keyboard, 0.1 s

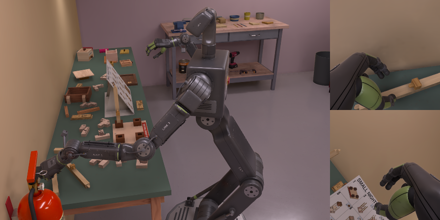R -98 561 1885, -66 73 16, -72 -57 -38, 35, tips 15 22 124, 24 72 125, 7 72 125, -10 40 66, -21 39 60. L -536 879 1160, -19 88 44, 93 1 38, 41, tips 15 -18 124, 24 -75 125, 7 -75 125, -10 -40 66, -21 -39 60. Base. Camera 952, -1 44 90, 100 3 0

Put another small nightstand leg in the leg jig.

L> a1 f7 w3 x1
